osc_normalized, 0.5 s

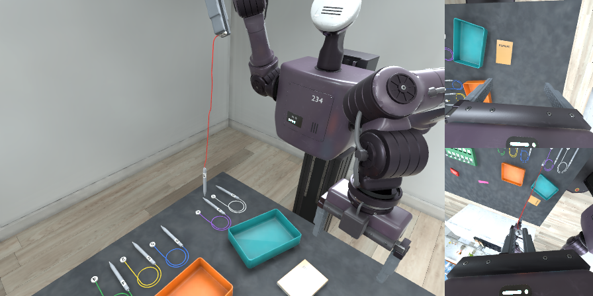R 490 -1 573, 12 54 -84, -87 -36 -35, 14. L 482 343 251, 0 0 -100, 0 100 0, 110. Camera 849 425 658, -55 -64 -54, -76 65 1

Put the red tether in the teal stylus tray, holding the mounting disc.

[-0.158, 0.388, -0.105, -0.062, -0.039, 0.155, 0.99, 0.000, 0.000, 0.000, 0.000, 0.000, 0.000, -1.00]
